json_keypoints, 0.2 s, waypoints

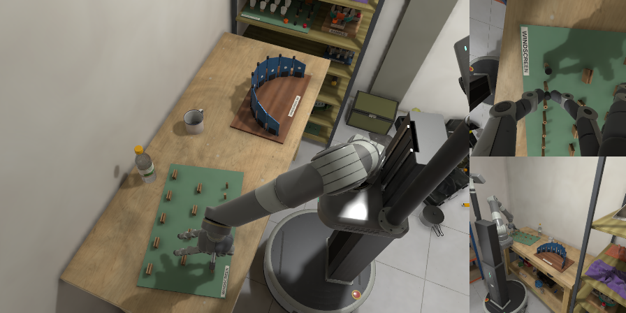R 501 286 86, 9 1 -100, 100 1 9, 9, tips 0 -18 176, 30 125 157, 0 14 179, -30 124 157. Base. Camera 361 697 1338, 9 -55 -83, -99 -15 0
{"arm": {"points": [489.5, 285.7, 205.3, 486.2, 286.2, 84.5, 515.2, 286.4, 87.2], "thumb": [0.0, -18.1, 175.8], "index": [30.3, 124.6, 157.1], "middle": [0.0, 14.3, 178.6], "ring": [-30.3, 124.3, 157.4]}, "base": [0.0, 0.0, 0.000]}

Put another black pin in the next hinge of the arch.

{"arm": {"points": [489.3, 285.7, 206.2, 490.6, 286.2, 85.8, 510.5, 286.4, 87.7], "thumb": [0.0, -9.3, 172.4], "index": [30.3, 120.6, 160.6], "middle": [0.0, -1.1, 172.0], "ring": [-30.3, 120.8, 159.9]}}
